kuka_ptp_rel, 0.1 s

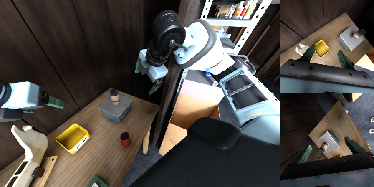R joints 117 57 -61 126 -96 104 156, 462 -257 260, 44 0 -90, -90 1 -44, 110. L joints 123 34 -72 117 -104 92 60, 505 87 265, 51 -19 -84, -35 -94 0, 73. Torso joints 415. Base. Camera 180 -47 482, 64 -43 -64, -56 -83 0

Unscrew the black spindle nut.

R: PTP_REL {A1 0.03, A2 -0.97, A3 -0.25, A4 -1.21, A5 0.17, A6 0.30, A7 0.15}
L: PTP_REL {A1 -0.02, A2 0.02, A3 -0.01, A4 -0.04, A5 -0.01, A6 -0.03, A7 -0.05}
